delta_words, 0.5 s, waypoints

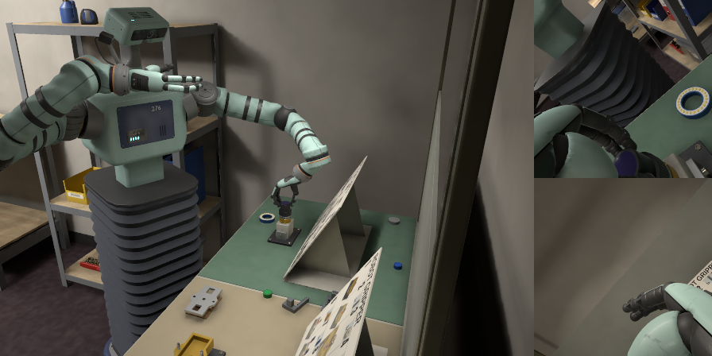R -181 143 942, 69 -5 72, 71 22 -67, 81, tips 13 -10 103, 18 89 104, 3 90 105. L 64 616 1273, 0 100 0, 98 0 -21, 26, tips 19 -21 104, 21 -58 105, 6 -61 106. Base. Camera 1589, 0 38 92, 100 0 0

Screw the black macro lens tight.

R near 1 tipaway 0 L left 1 near 3 tipaway 0 open 15t494509500i499491500m500496500 B500500500
